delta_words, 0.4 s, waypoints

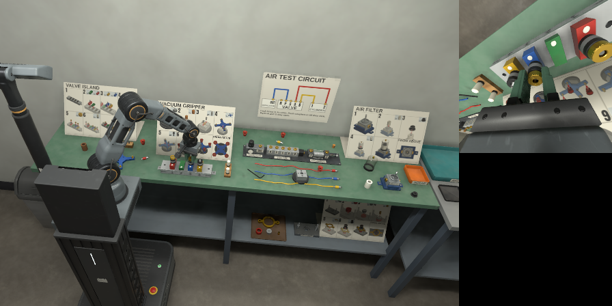R -134 1224 1261, 0 100 0, -93 0 37, 24. Base. Camera 1323, 4 68 73, 100 -5 0

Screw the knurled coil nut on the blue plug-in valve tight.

R right 0 cw 19 open 15 B500500500
